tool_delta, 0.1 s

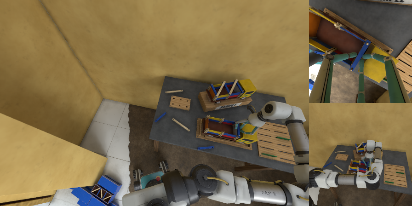R 575 872 294, -6 100 1, 97 6 -23, 17, tips 0 -20 200, 9 9 197, -8 9 198. Base. Camera 1812, -1 87 50, 100 1 0

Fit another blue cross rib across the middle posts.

R500500500500500500511t500499500i508502502m493502501 B500500500
